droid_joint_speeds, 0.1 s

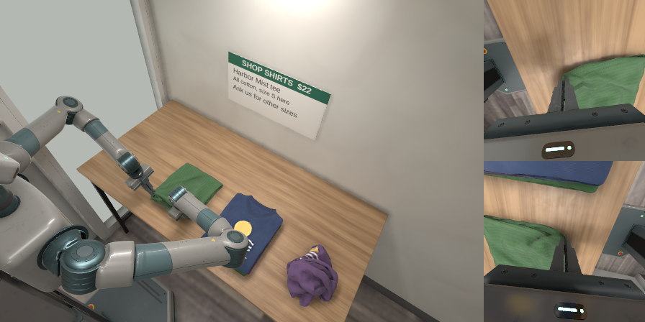R joints 65 40 -97 118 -125 71 -7, 499 -135 69, 13 14 -98, -99 0 -13, 5. L joints 80 31 -117 117 -123 59 7, 499 94 69, 14 -14 -98, 99 0 14, 4. Torso joints 886. Base. Camera 89 -698 1319, 53 33 -78, 57 -82 4

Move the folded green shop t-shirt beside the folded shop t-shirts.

[0.10, 0.00, 0.05, 0.01, 0.24, 0.06, -0.05, 1.00, 0.14, 0.00, 0.02, 0.00, 0.26, -0.01, -0.12, 1.00, 0.002, 0.000, 0.000, 0.00]
